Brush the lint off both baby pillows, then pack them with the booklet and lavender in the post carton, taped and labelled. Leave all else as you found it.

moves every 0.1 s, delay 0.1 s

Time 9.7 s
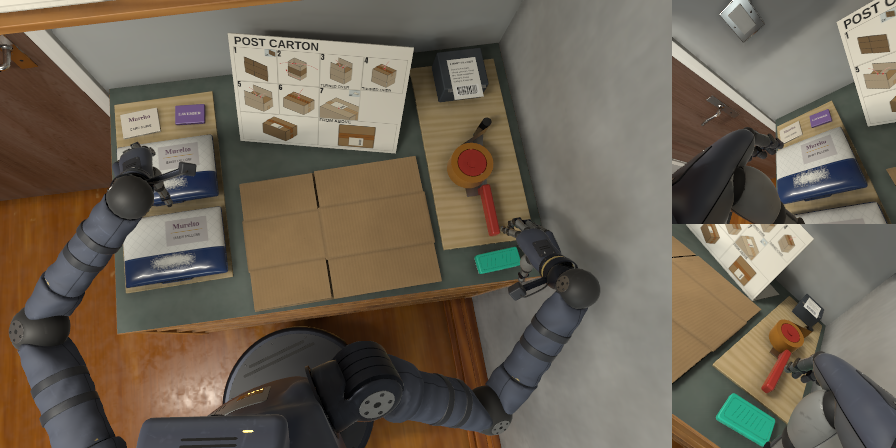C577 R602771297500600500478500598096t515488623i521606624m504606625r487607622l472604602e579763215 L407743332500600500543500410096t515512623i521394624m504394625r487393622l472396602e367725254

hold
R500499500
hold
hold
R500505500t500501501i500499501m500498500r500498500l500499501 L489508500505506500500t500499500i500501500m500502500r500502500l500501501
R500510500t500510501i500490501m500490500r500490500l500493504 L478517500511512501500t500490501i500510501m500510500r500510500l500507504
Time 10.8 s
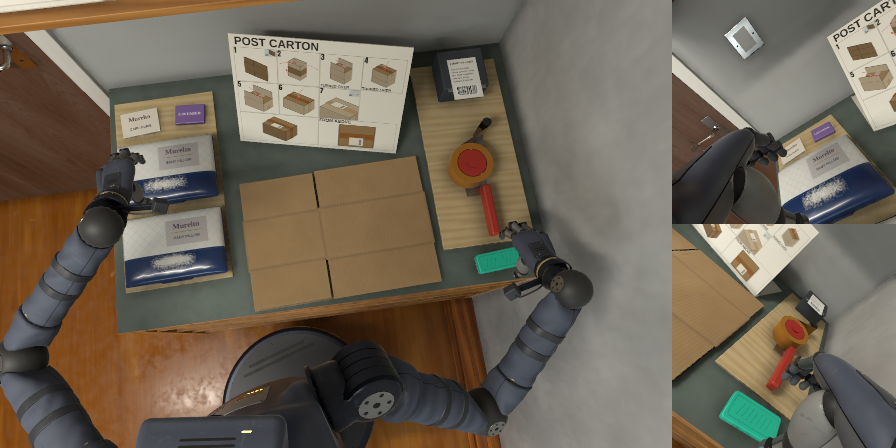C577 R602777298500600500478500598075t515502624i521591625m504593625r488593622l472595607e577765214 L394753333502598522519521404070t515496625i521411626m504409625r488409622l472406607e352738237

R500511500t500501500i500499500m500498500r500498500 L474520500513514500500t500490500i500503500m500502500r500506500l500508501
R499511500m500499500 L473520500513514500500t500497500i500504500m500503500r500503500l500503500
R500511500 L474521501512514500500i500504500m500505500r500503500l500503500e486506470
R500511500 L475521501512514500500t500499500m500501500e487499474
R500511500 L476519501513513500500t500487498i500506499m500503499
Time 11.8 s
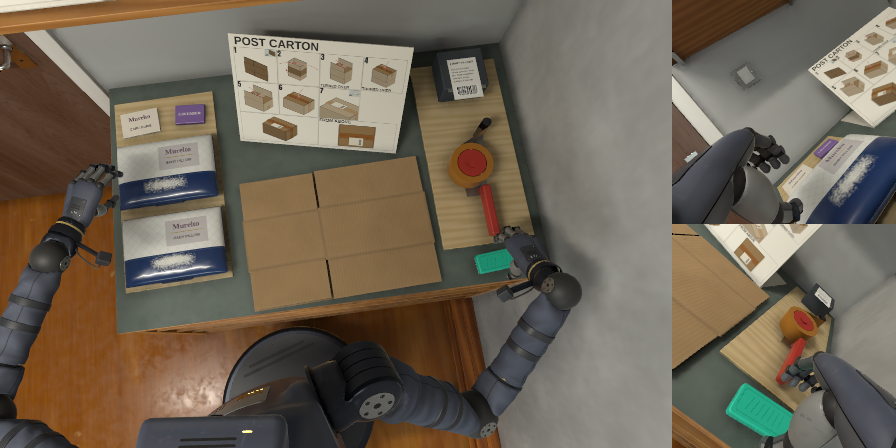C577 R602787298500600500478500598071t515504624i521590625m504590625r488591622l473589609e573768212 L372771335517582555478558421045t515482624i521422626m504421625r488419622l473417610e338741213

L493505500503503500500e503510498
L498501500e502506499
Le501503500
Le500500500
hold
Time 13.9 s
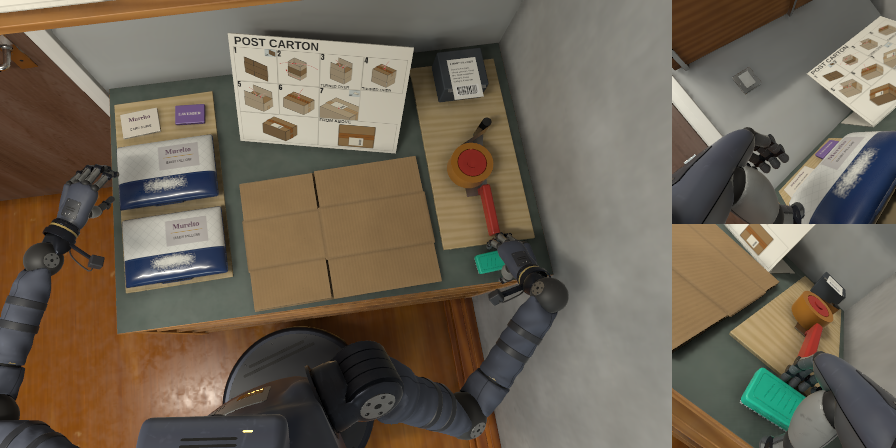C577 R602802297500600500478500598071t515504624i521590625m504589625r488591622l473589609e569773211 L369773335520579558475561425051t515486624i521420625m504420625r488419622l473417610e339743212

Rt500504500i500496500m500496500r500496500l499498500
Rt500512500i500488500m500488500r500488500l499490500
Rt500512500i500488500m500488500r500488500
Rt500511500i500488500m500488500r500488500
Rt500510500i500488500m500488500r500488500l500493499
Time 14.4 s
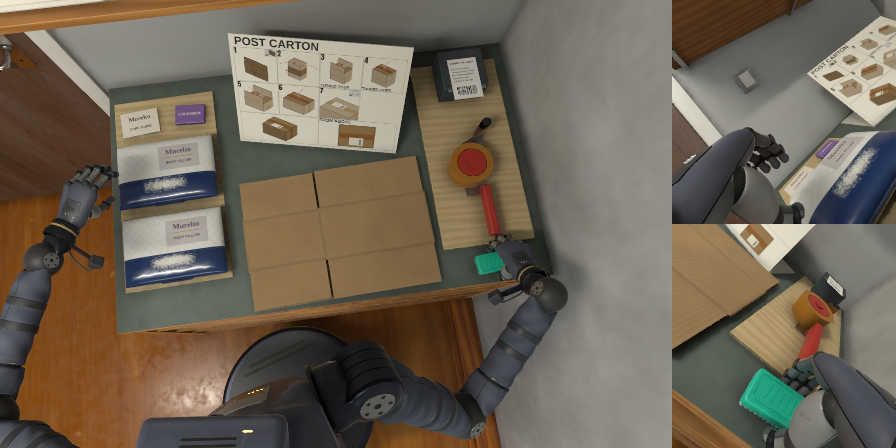C577 R602802297500600500478500598049t515515624i521578625m504578625r488579622l472579610e569773211 L369773335520579558475561425051t515486624i521420625m504420625r488419622l473417610e339743212

Rt500501500i500488500r500488500l500489500
Rt500510498i500496499m500499499r500499500l500496500
Rt501526495i500493498m500499498r500499499
Rt502538490i500489497m500497498r500502500
Rt502533491i499486496r500496499
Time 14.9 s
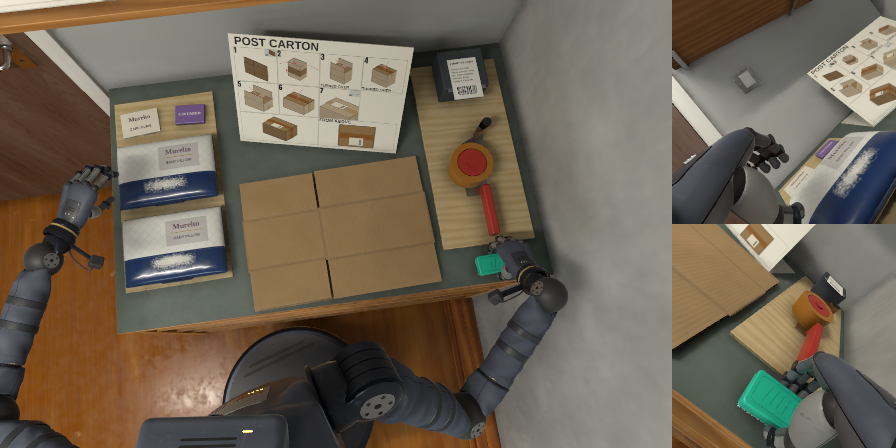C577 R602802297500600500478500598043t516517624i521575626m504575625r487574622l472573609e569773211 L369773335520579558475561425051t515486624i521420625m504420625r488419622l473417610e339743212

Rt501533490i499480495m500488497l501497500
hold
Rt500532491m501488497
Rr501495499l500498500
hold
hold
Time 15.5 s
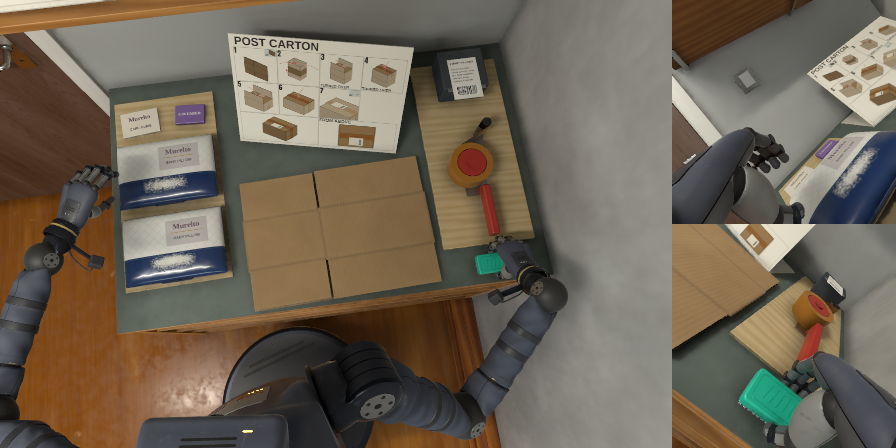C577 R602802297500600500478500598042t517518624i520575625m504574626r487574622l472572609e569773211 L369773335520579558475561425051t515486624i521420625m504420625r488419622l473417610e339743212

R490479500 L500500502
R479459501 L499501505
R473455503 L499501505
R469462504t499533490l500498500 L499501505501501500500
R463473507 L500501506
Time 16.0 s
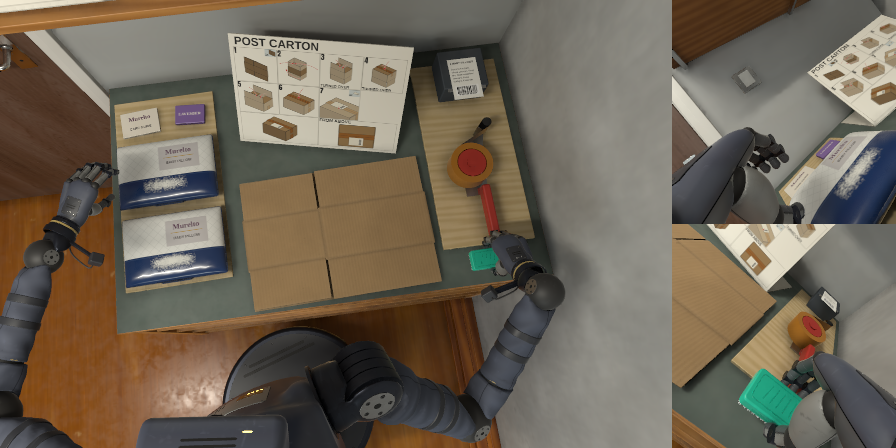C577 R593786298501600500478500598042t517518624i520575625m504574626r487574622l472572609e571770210 L369773337520579558474561425051t515486624i521420625m504420625r488419622l473417610e340744214

R457484511 L500502506
R452493514500501501500 L500501506
R449497515t498533490l501497500 L499501506
R448499515e497509515 L499501505
R448499515e498508518 L499501505
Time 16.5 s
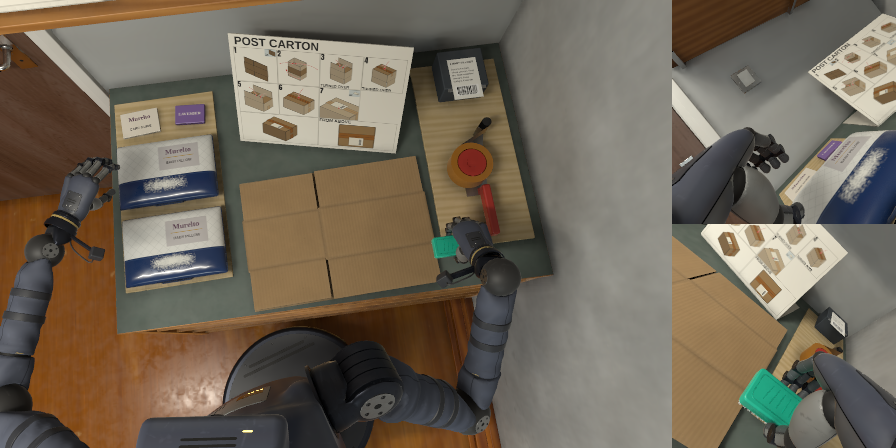C577 R568780305500600500479500598042t516518624i520575625m504574626r487574622l472571610e571772213 L368774341520579558474562426051t515486624i521420625m504420625r488419622l473417610e342747216

R448499515e500505521 L499501506
R448499515e501503525 L500501506500501500500
R448499515 L500501505
R448498515 L500501505
R448498515 L499501505
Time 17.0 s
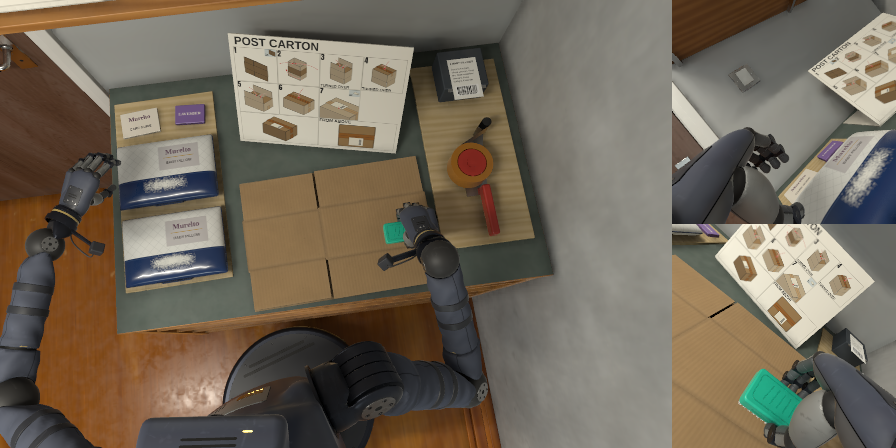C577 R539780313500600500479500598042t516518624i520575625m504574626r487574622l472571610e571774226 L368775344521579558473562426051t515486624i521420625m504420625r488419622l473417610e345748219

R448499515 L499500506
R448499515 L499500506
R448499515 L499501506
R448499515e481502551 L499501505
R448499515t497533490e472505549 L500501505500501500500
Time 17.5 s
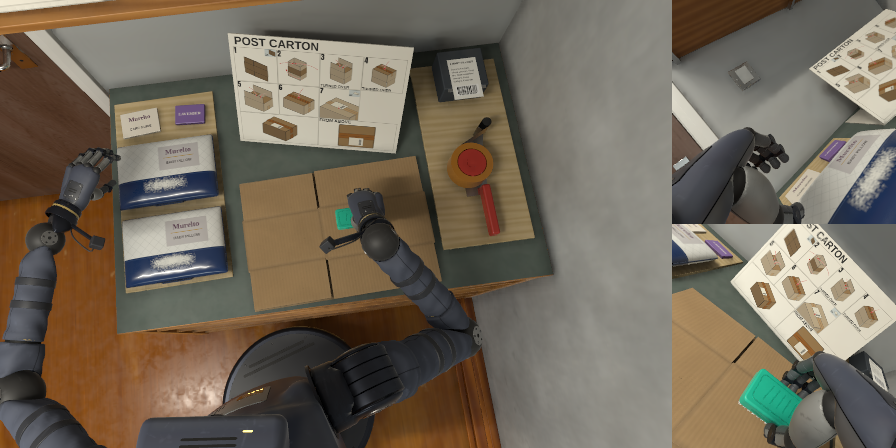C577 R511780321500600500479500598042t516518624i520575625m504574626r487574622l472571610e569773251 L368775347521579558473562426051t515486624i521420625m504420625r488419622l473417610e347749222

R448499515e464506546 L499500506
R447499515 L499501505
R447499515500500501500 L500501505
R448498514 L499500505
R448498514 L499500506
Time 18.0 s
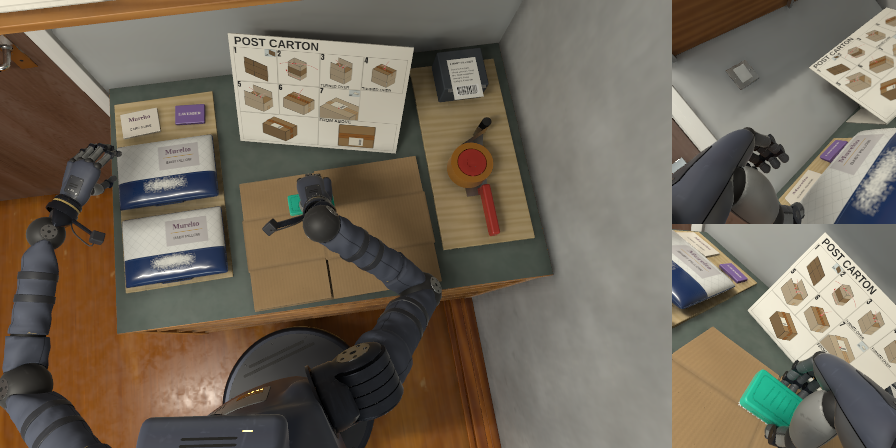C577 R482779330500600500480500598042t515517624i520574625m504574626r487574622l472571610e549777275 L368776350521579558473562426051t515486624i521420625m504420625r488419622l473417610e349750226

R448499515 L500501506
R448499515 L500501505
R448499515 L499501505
R448499515 L500500505500501500500
R448499515 L500501505
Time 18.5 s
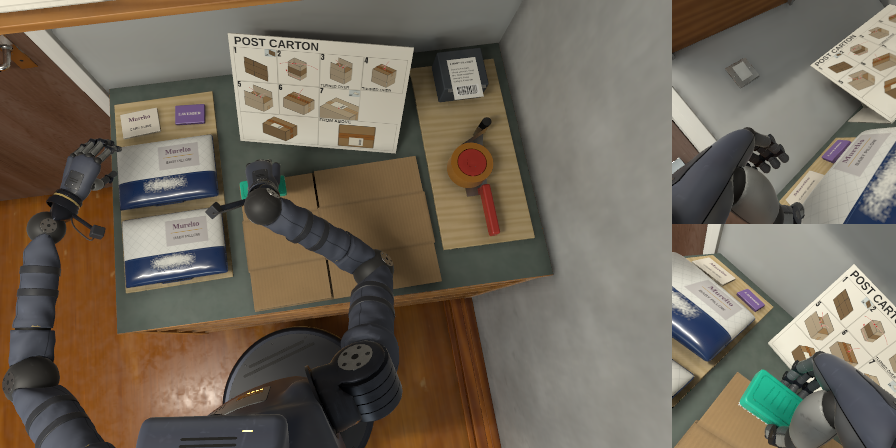C577 R453779338500600499480501598042t515517624i520574625m504574626r487574622l472571610e522776288 L367777353521579558473562426051t515486624i521420625m504420625r488419622l473417610e352751229

R448499515 L499501505
R448499514 L500501505
R448499514i500482496l499498499e464476515 L499500505
R452499514e473469519 L500500505
R472500510e485478513 L500501503
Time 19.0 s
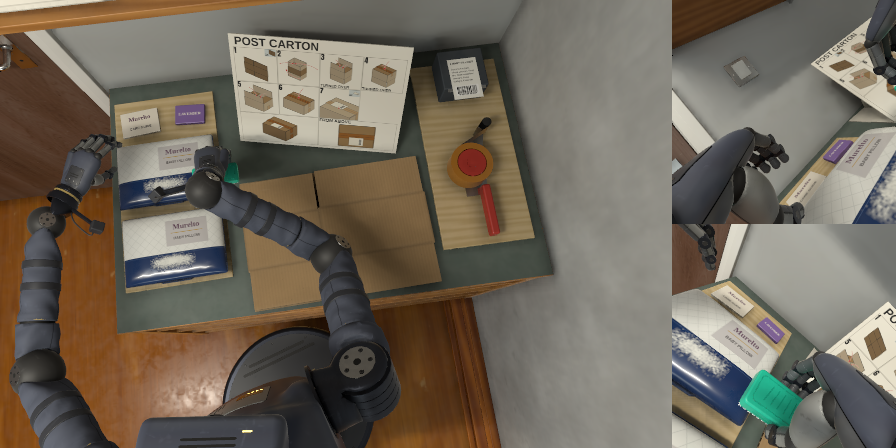C577 R425778346501600500480500598042t514517624i521574625m504574626r487574622l472571609e499768295 L367777356522579558472562426051t515486624i521420625m504420625r488419622l473417610e354751232

R491500503500501501500 L501500501
hold
Rt501533491
hold
hold
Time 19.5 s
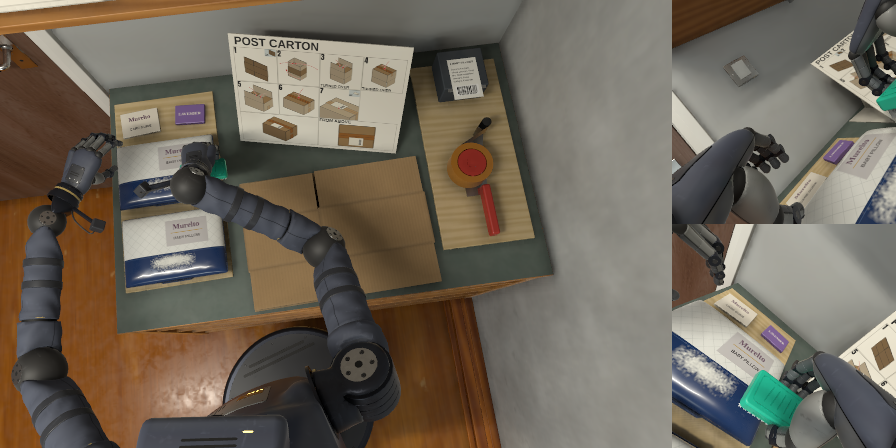C577 R420778348500600500480500598042t514517624i521574625m504575626r487575622l471570609e494762298 L367777356522579558472562426051t515486624i521420625m504420625r488419622l473417610e355751233

R500501500
R501501500
hold
Rt502534490
hold
hold
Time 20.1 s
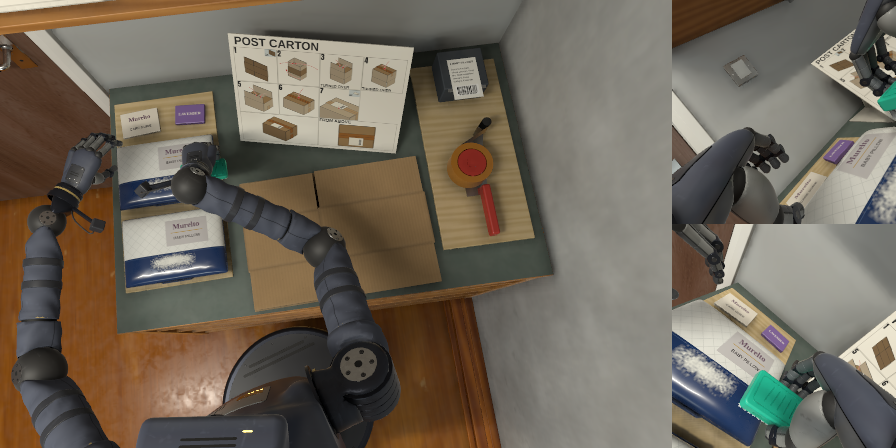C577 R420778348500600500480500598042t514517624i521574625m504574626r487575622l472570609e495762298 L367777356522579558472562426051t515486624i521420625m504420625r488419622l473417610e355751233

L500500500
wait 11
Rt503534490r500494498l501499501
hold
hold
R482506497500498500500l501501500 L504515506
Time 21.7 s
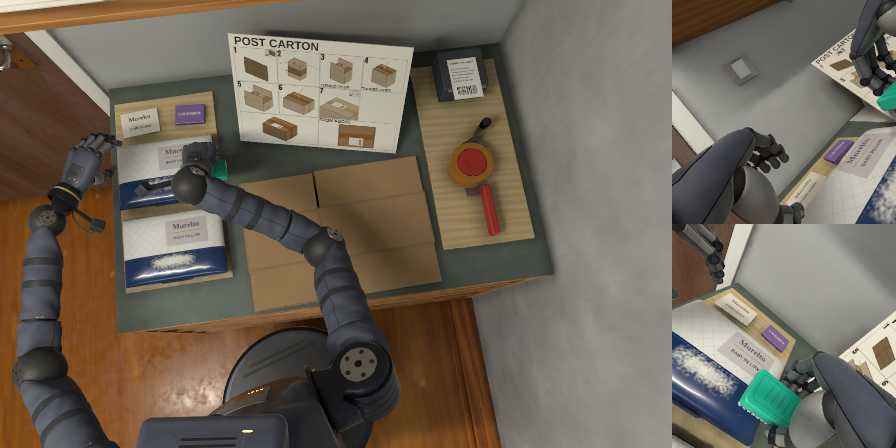C577 R420778348500600500481500598042t515517624i521574625m504574626r487574622l472569609e495762298 L367777356522579558472562426051t515486624i521420625m504420625r488419622l473417610e355751233

R463513493500497500500 L507530511
R455516492500496500500 L506536508e521512514
R458516493501497500500 L501530503
R470517494501498500500 L500518499
R482519496
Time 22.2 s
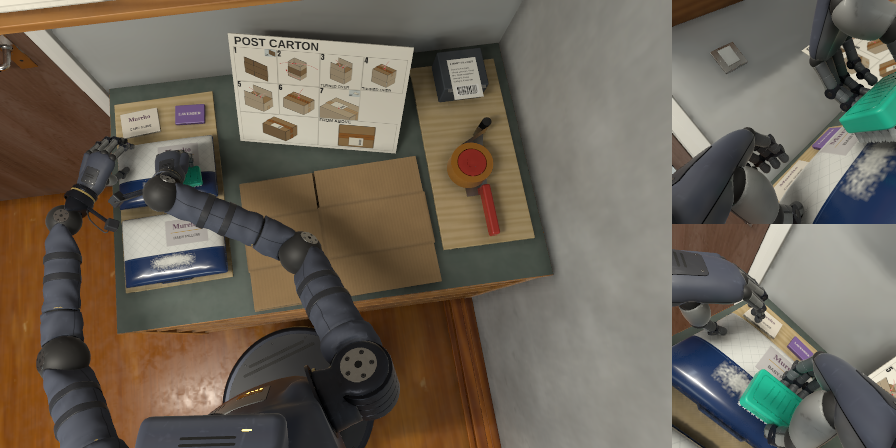C577 R401786344500600500475500597042t515517624i521574625m504574626r487574621l472569609e482760295 L369791359522579558472562426049t515484624i521420625m504420625r488419622l473417610e364756238

R483513501e488492499 Lt501504501
R477506505e483481503 L501504502t501506501
R471505506e478476502 Lt501507501
R471505506e477476499
R477505505e481481497 L500504501t502507500
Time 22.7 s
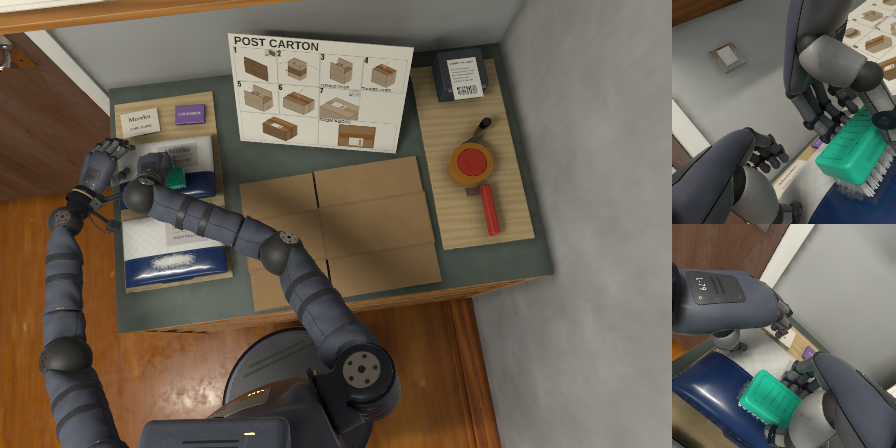C577 R390789346501600501475500597042t515517624i521574625m504574626r487574621l472569609e472753294 L369791359521579558472562426049t514484624i521420625m504420625r488419622l473417610e365756239

R486505504e489488498 Lt502508500
R502504501e508500506 Lt503508500
R516505497e526509514 Lt503508501
R525506496e534511517
R528506496e533510514 Lt502508501
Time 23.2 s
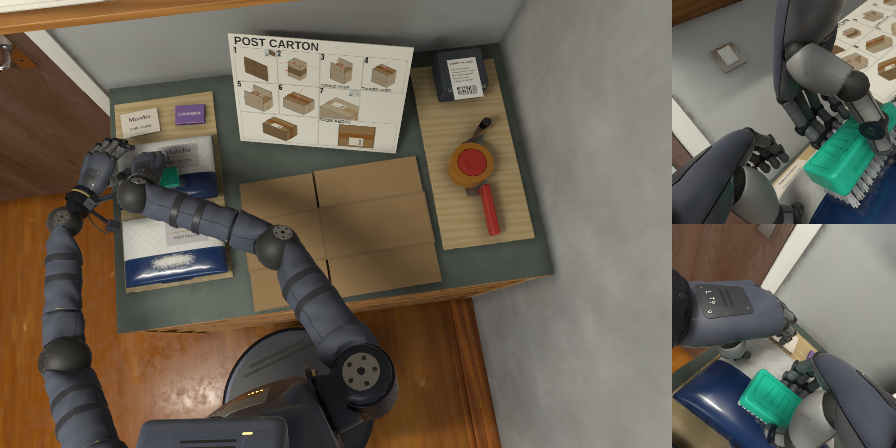C577 R389789345500600501475499597042t516517624i521574625m504574626r487574621l473569609e471748296 L369791359522579558472562426050t516485624i521420625m504420625r488419622l473417610e364756239

R521506498t500534490r501496499l499500500
R510506500 Lt499509500
R496506504 L500505501
R484506506e479488495 Lt496510500
R477506506e473481493 Lt496510500
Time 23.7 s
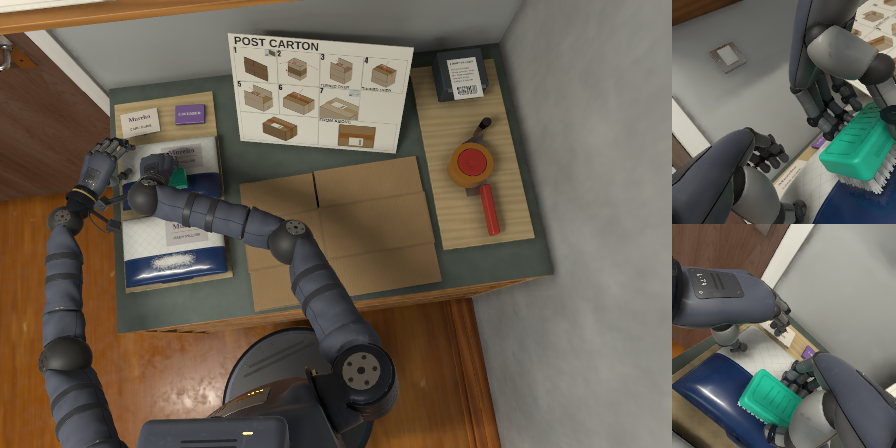C577 R392789345500600501474499597042t516517624i521574625m504574626r488574621l472569609e478749299 L369791359522579558472562426050t518485625i521420625m504420625r488419622l473417610e365756239

R476505506e473480492 L499504500t496510500
R488505503e489489498
R503505500e509500506
R517505498e524508512
R524506496 L499505500
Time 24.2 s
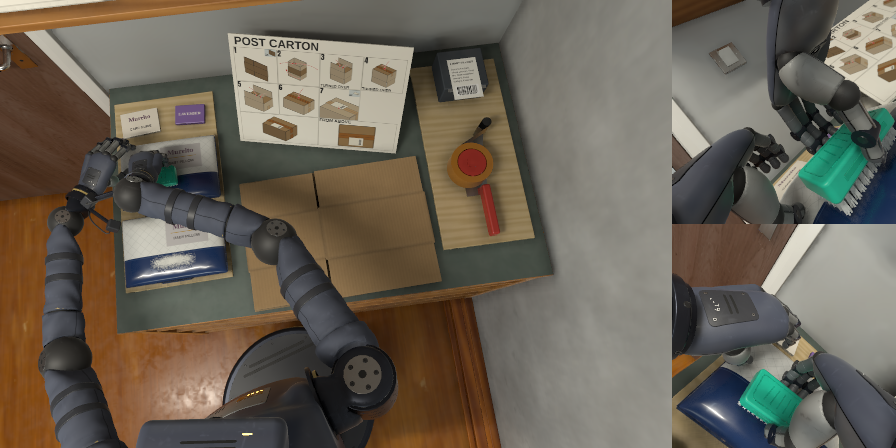C577 R387789346501600501475499597042t516517624i521574626m504574626r488574621l472569609e470742298 L369791359522579558472562427052t516487625i521420625m504420625r488419622l473417610e365756239

R529506496 L499505500t497509499
R530506497 L498503501
R522506499 L497491503
L495477506t496510500
L493469507t495508500
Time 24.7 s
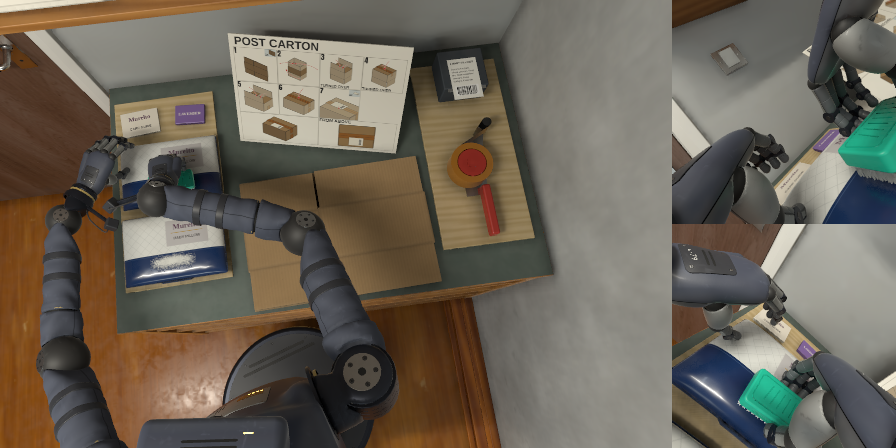C577 R398789344499600501474499597042t516518624i521574626m504574626r488574621l472569609e484746303 L369787360522579558472562426055t516490624i521420625m504420625r488419622l473417610e364755239

R502502500 L494467506
R503486500 L497479503t496499500
R503471500 L500492502t499494500
R501475501t500534490i500481495m500488496r500496500l501501500 Lt502492500
R500489500 Lt503493500
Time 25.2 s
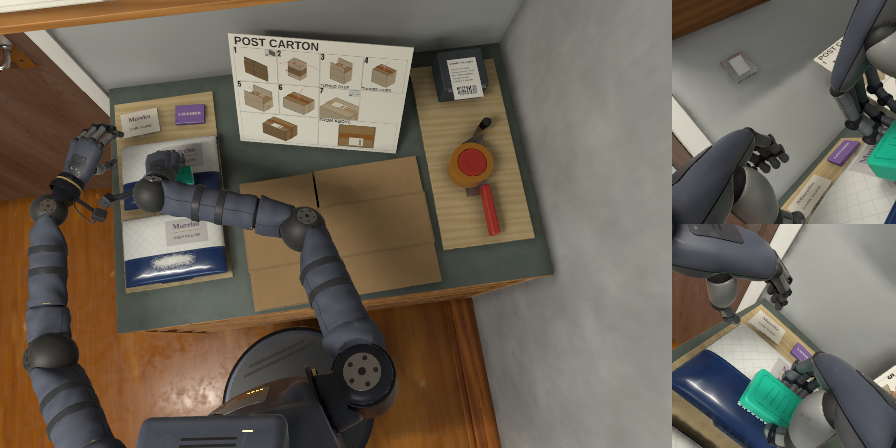C577 R399781344500600500475500597042t516517624i521574626m504574626r488574621l472569609e484744304 L367777362522579558472562426058t512493624i521420625m504420625r488419622l473417610e361749240

hold
hold
hold
L500500499
hold
hold
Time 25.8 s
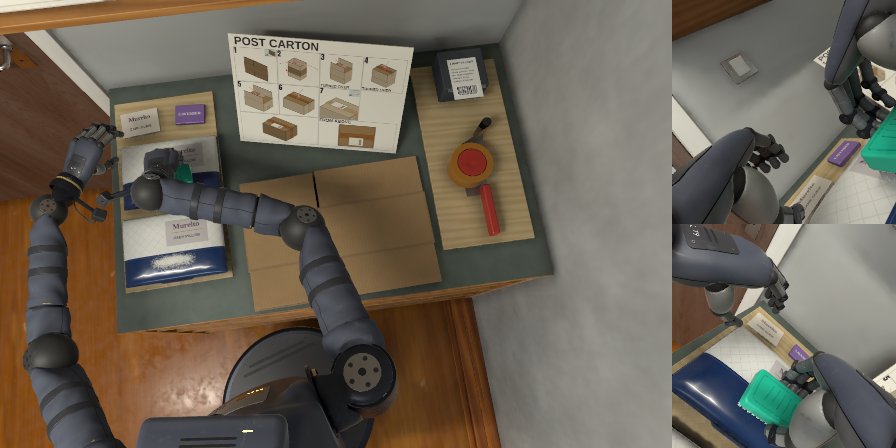C577 R398780344500600500475500597042t515517624i522574625m504574626r488575622l472569609e484743305 L367777362522579558472562426052t515487624i521420625m504420625r488419622l473417610e361749240

hold
R502500497 L501500497500501500500
R512499482500501500500e514504504 L503500479500504500500
R522499466e524509505 L506500459500508500500e470508461
R527498458500501500500e526513503 L508500448500510500500
R528497457500502500500e523513501 L510499447500510500500
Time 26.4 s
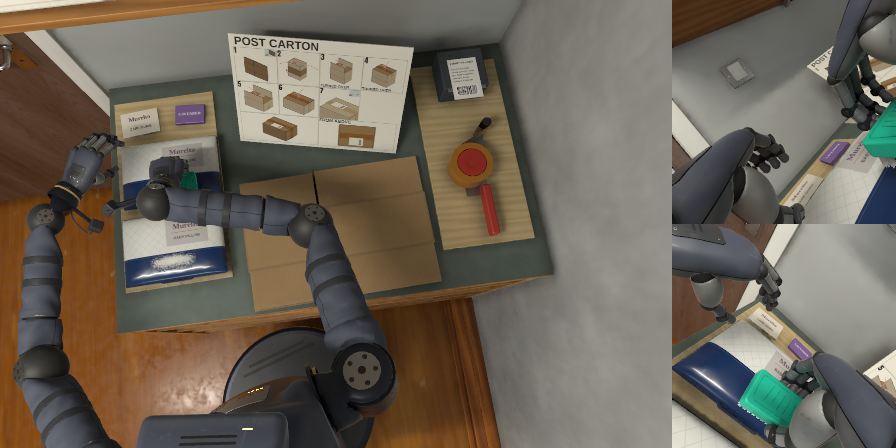C577 R403780337500600500476500597042t515517624i522574625m504574626r488575622l472569609e490745306 L368777353525579556468562428052t515487624i521420625m504420625r488419622l472417610e354751231

R528498458e520512500 L510501448500510499500
R528499459499502499500e517511499 L509501449499510499500
R527499458e514510498 L508501449499510500500
R527498458500501499500e512510497 L509500448500510500500
R528498458500502499500e510506499 L509500448500510499500
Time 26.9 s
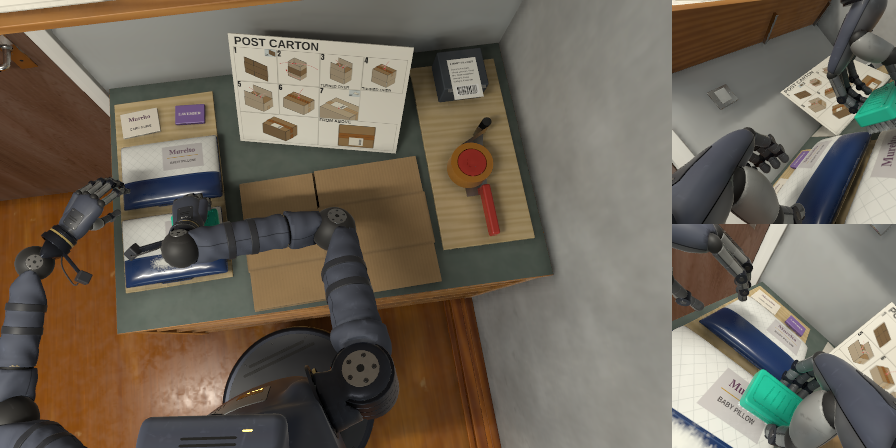C577 R418779314500600500479500598042t515517624i522574625m504574626r488575622l472569609e501752306 L373777325534579551455561435052t515487624i521420625m504420625r488419622l472417610e342754208

R526499461e508497503 L508500452500510499500
R516499476e504493504 L505500471
R505499492t502534490r500495499l500499500e500495502 L502500490
L501501499499501500500
L500501501
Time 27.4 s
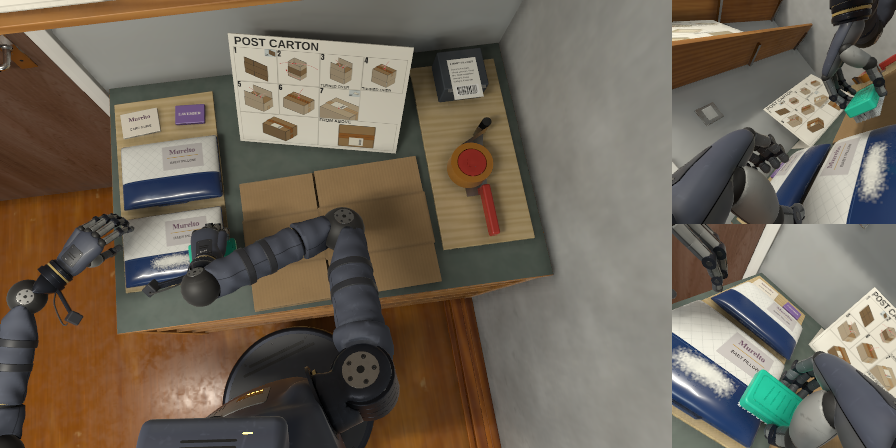C577 R429778299500600501481499598042t515517624i522574625m504574626r488575622l472569609e504751306 L377777306540578547448562441052t515487624i521420625m504420625r488419622l472417610e339753193

hold
hold
hold
hold
R500499499
hold
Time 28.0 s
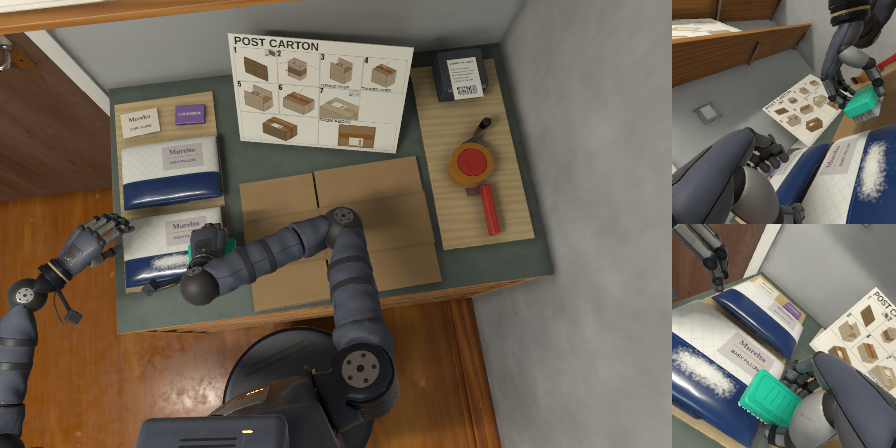C577 R428778299500600500481500598042t515517624i522574625m504574626r488574622l472569609e504751306 L377777306541579546448561441052t515487624i521420625m504420625r488419622l472417610e339753193

hold
hold
hold
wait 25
Rt503534490i498481495l500501500
hold
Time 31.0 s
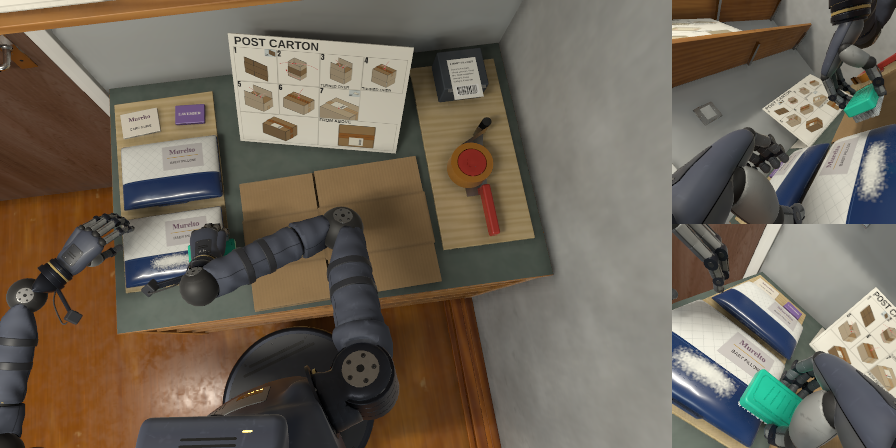C577 R428778298500600500481500598042t515517624i522574625m504574626r488574622l472569609e504751306 L377777306541579546448561441052t515487624i521420625m504420625r488419622l472417610e339753193

hold
hold
hold
hold
hold
hold
Rt500534490l500499500
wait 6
Rt499534490m501488496
hold
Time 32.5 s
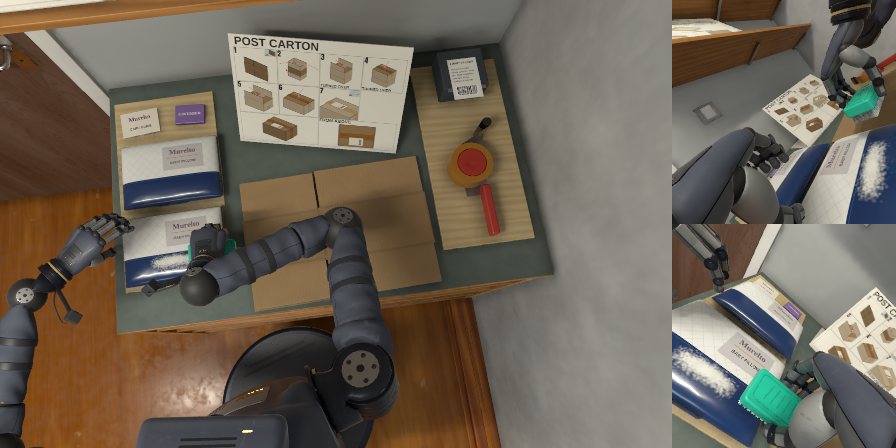C577 R428778298500600500481500598042t517517624i520574625m504574625r488573621l472569609e504751306 L377777306541579546448561441052t515487624i521420625m504420625r488419622l472417610e339753193

hold
hold
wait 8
Rt498534490
hold
hold
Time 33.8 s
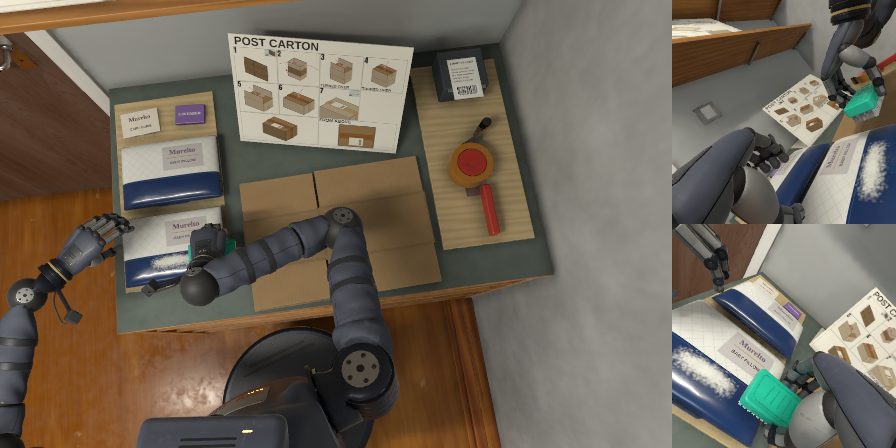C577 R428778298500600500481500598042t515517624i520574625m504574625r488574621l472569609e504751306 L377777306541579546448561441052t515487624i521420625m504420625r488419622l472417610e339753193

hold
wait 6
Rt501534490i501482496
hold
hold
Rl499501500
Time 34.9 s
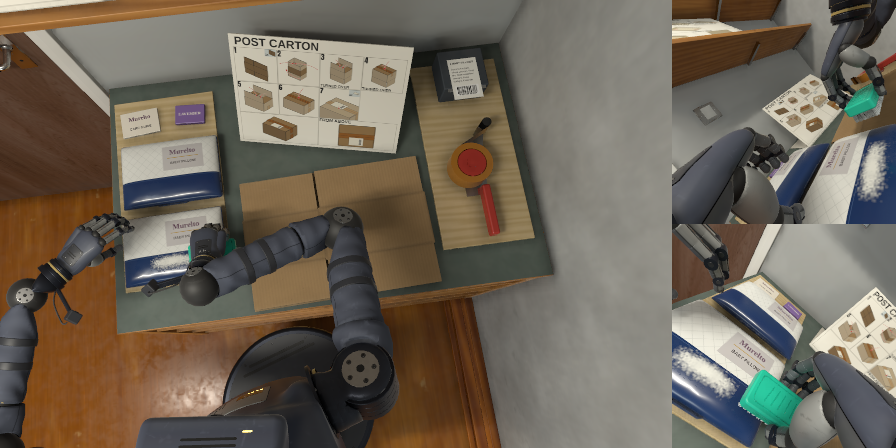C577 R428778298500600500481500598042t514517624i521574625m504574625r488574622l472569609e504751306 L377777306541579546448561441052t515487624i521420625m504420625r488419622l472417610e339753193

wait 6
Rt502534490l500500501
hold
hold
hold
hold
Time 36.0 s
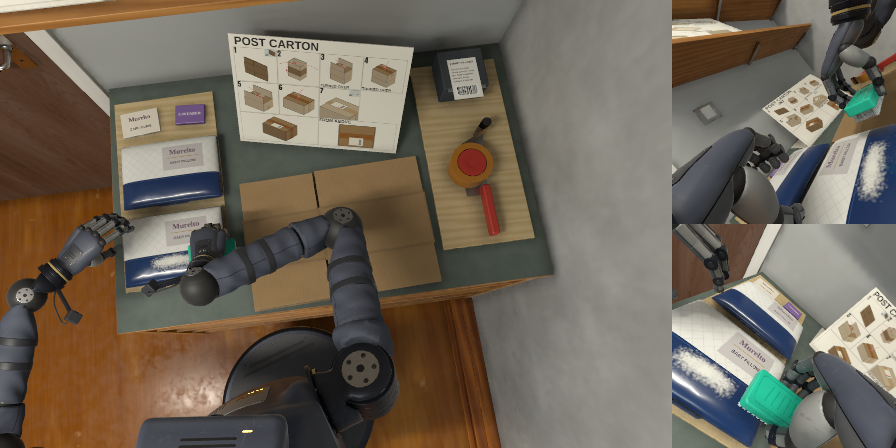C577 R428778298500600500481500598042t515517624i522574625m504574625r488575622l472569610e504751306 L377777306541579546448561441052t515487624i521420625m504420625r488419622l472417610e339753193

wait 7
Rt503534490l501501500
hold
hold
Rl500499500
hold
hold
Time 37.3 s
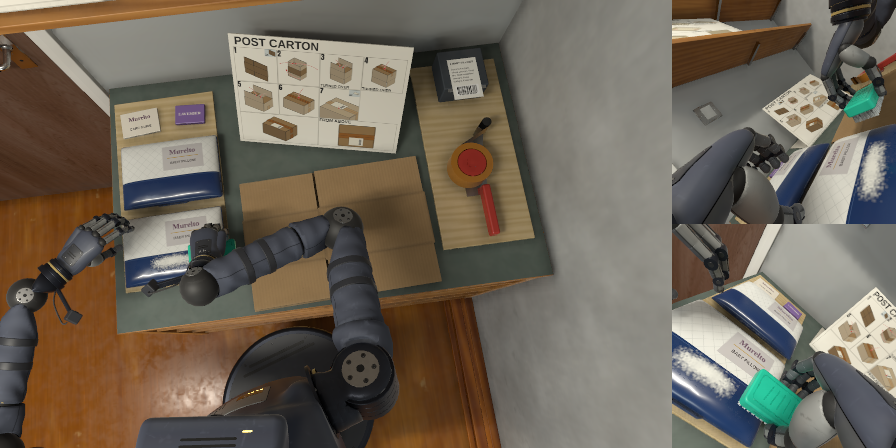C577 R428778298500600500481500598042t516517624i522574625m504574625r488574622l472569610e504751306 L377777306541579546448561441052t515487624i521420625m504420625r488419622l472417610e339753193

Rl500501500
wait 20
Rt501534490l501500500
hold
hold
hold
hold
hold
hold
hold
hold
hold
hold
R482506497e485487504 L506515505
R464513493500499501500e469476505 L510530510500499500500
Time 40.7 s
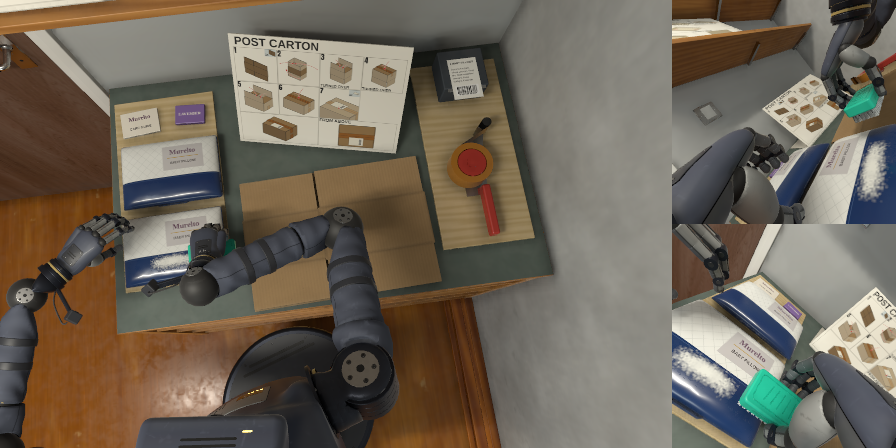C577 R428779298500600500481500598042t516517624i522574625m504574625r488574622l473569610e504751306 L377778306540579546448562441052t515487624i521420625m504420625r488419622l472417610e339753193

R457516492e463475502 L506535508
R459516493499499500500e466486496 L501530503
R471517494e477500493 L501517499
R483518497500499501500 L502506499
R483513502
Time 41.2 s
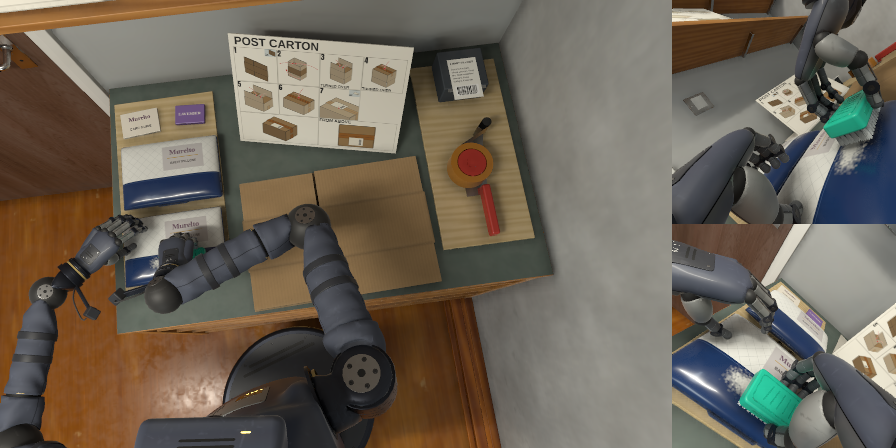C577 R408788294500600500479500598042t516517624i522574625m504574625r488574622l473569610e487743306 L379791309540579547448562441049t514484624i521420625m504420625r488419622l472417610e343760196

R477505505 L501504501t501504501
R472504506 L500504501500500499500t502505501
R471504506
R477504505 Lt503505501
R486504504 Lt503505501
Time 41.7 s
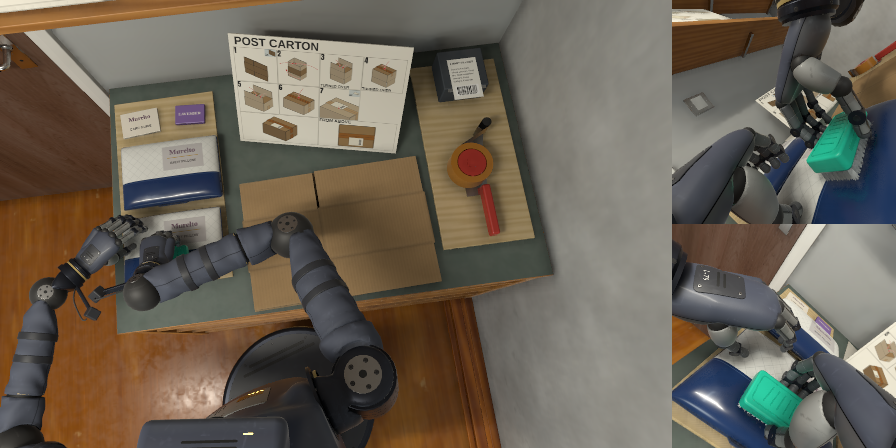C577 R396789296501600500479500598042t515517624i521573625m504574625r488574621l473570610e478744302 L379791309540579547448562441050t514485624i521420625m504420625r488419622l472417610e343760196

R502504501 L501504501
R517504498i499482495m500489496r500497500l499499500e515502507 Lt503506500
R525504496 Lt503506500
R527504496
R520505498 Lt501507500
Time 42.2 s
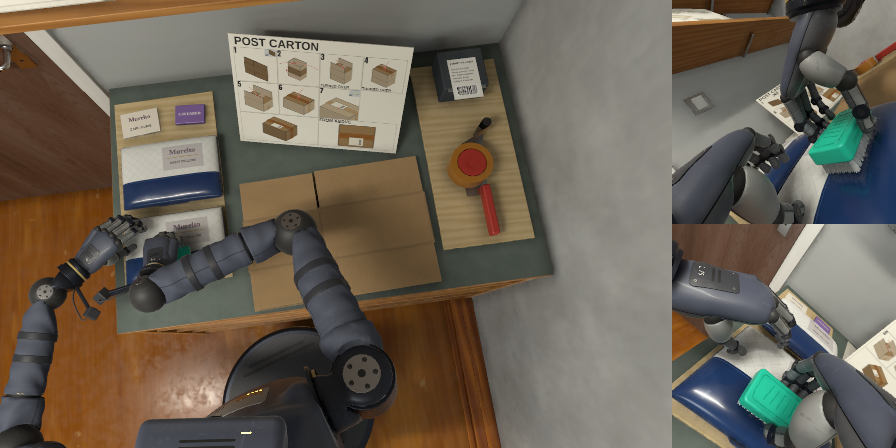C577 R400789295499600501478499598042t516517624i521574625m504574625r488574622l473569610e480743303 L379791309540579547449562440049t517484624i521420625m504420625r488419622l472417610e343760196

R509505500 Lt499508500
R492504503 Lt499509500
R480504505 Lt498509500
R475504506
R476504506t500534490i500482496r501496499
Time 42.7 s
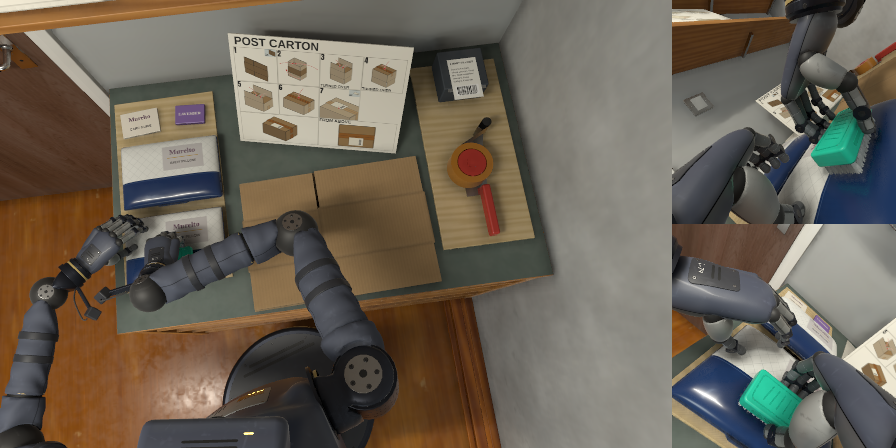C577 R399789296500600500479500598042t516517624i520574625m503573625r487573622l472569609e480744303 L380791309540579547448562441051t516486624i521420625m504420625r488419622l472417610e344760196

R488504504
R504504500
R517504498e514502507
R524504497 Lt499508500
R528504496 Lt498508501
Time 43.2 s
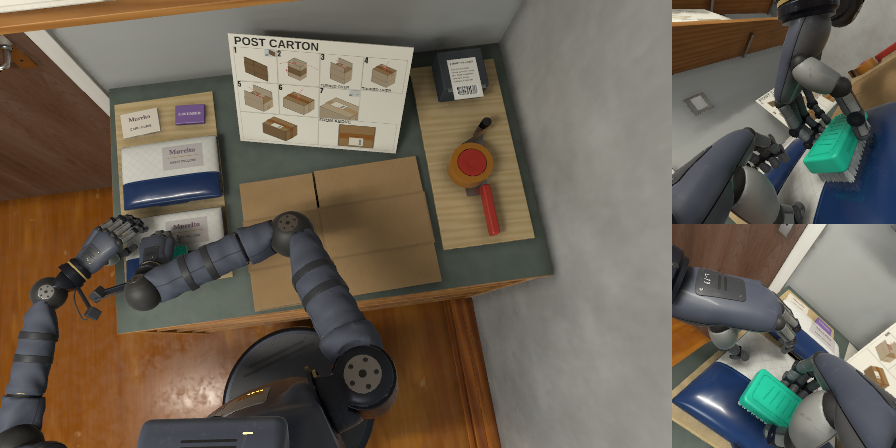C577 R398789296499600501478499598042t516517624i521574625m504574625r488573622l472570609e478743302 L380791309540579547449562441051t516486624i521420625m504420625r488419622l472417610e344760196

R529505496 L500502501t498509501
R520504498 L498490503
L496476505t497510500
L494469507
R502501500 L495469506t498500499
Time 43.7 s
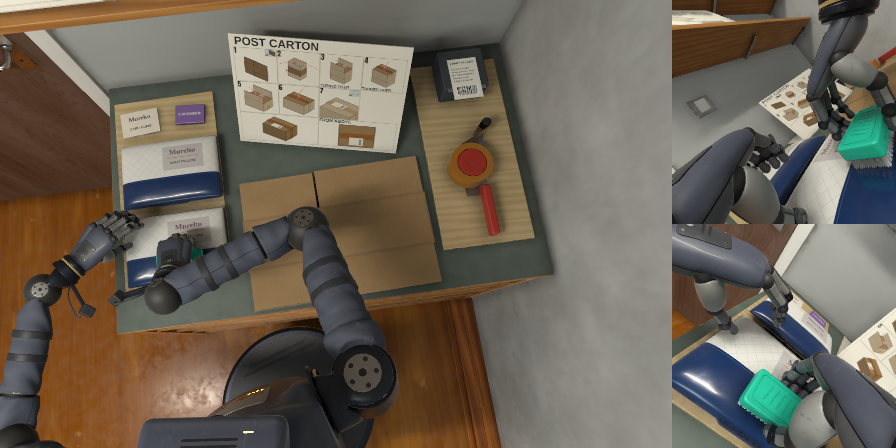C577 R407789295499600500478499598042t516517624i521574625m504574625r488573622l472570610e486745305 L379784310540579547449562440058t515493625i521420625m504420625r488419622l472417610e342758197

R503484500e500489504 L498480504t500494499
R503469501t498534490r500497499e497473508 L500492502t501493500
R501474501e497475507 Lt501495500
hold
hold
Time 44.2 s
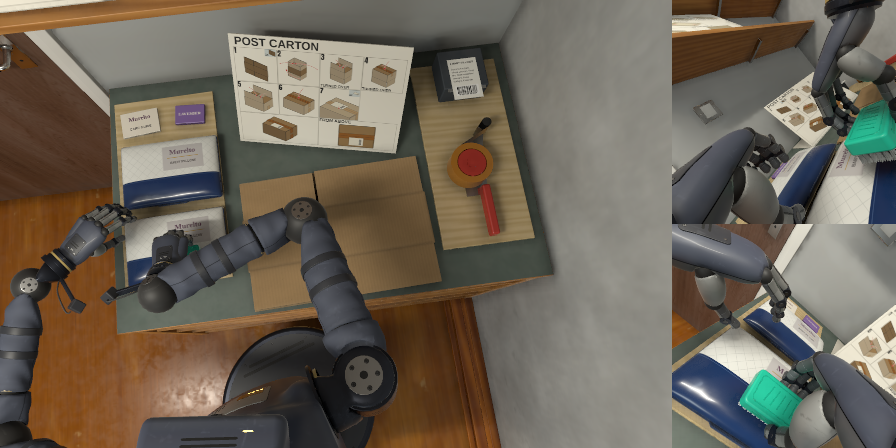C577 R407780295499600500478500598042t515517624i521574625m504574625r488574621l472570610e485737307 L378777312540579547449562440053t515488624i521420625m504420625r488419622l473417610e340754198

R501500500
hold
hold
hold
hold
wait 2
